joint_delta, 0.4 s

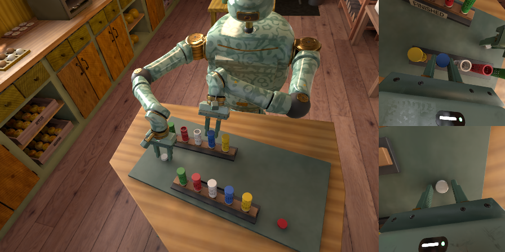R joints 96 42 -78 87 111 -109 -98, 619 -254 30, 17 -1 -98, -7 -100 0, 46. L joints 98 0 -75 97 102 -133 -48, 527 -73 110, 52 -3 -86, -6 -100 0, 28. Torso joints 211. Base. Camera 1092 89 808, -62 -27 -74, -29 95 -11

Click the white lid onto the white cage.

R500499500497500500498500 L477498506498479494494490 B500500500
